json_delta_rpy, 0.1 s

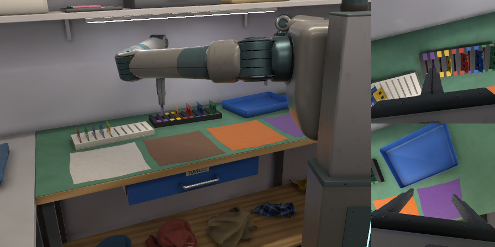R 669 28 159, 0 0 -100, 0 -100 0, 128. L 613 567 98, 0 0 -100, 34 -94 0, 0. Base. Camera -877 389 534, 94 5 -34, 4 -100 -4

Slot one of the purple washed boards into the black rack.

{"left": {"position": {"x": 0.2, "y": 0.5, "z": -1.5}}}
